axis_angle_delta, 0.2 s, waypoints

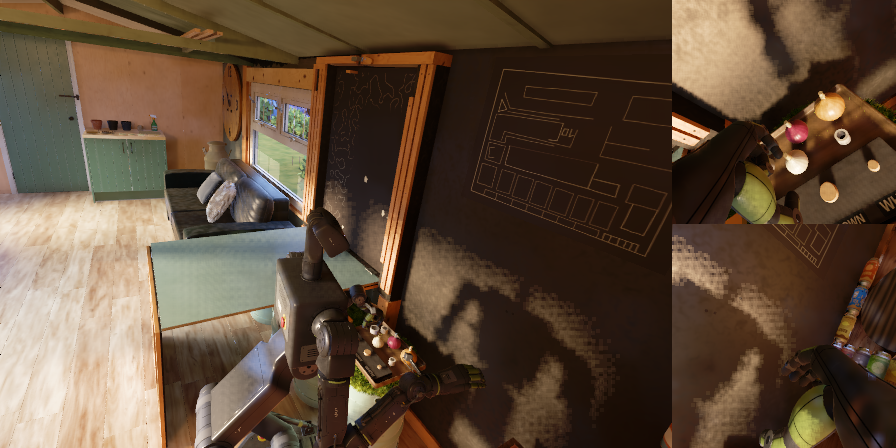R 488 -282 930, 77 7 -63, 63 -19 75, 70, tips 15 4 124, 21 89 125, 4 90 125, -12 90 122, -28 92 108. L 416 222 761, 0 0 -100, -99 -17 0, 28, tips 16 -17 113, 16 -77 114, 6 -44 73, -10 -40 66, -21 -39 59. Base. Camera -279 -902 1761, 35 86 -37, 94 -33 11

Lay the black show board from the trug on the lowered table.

right position: 0.0 0.0 0.0; gripper: 7.0; thumb: 0.0 -0.1 0.0; index: 0.0 0.0 0.0; middle: 0.0 -0.1 0.1; ring: 0.0 0.0 0.0; little: 0.0 0.0 0.0
left position: -0.1 -0.1 -2.7; rotation: -0.22 -0.97 0.09 0.1; gripper: 2.4; thumb: 0.0 -0.5 -0.4; index: 0.1 0.5 -0.4; middle: 0.0 0.0 -0.1; ring: 0.0 0.0 -0.1; little: 0.0 0.0 -0.1
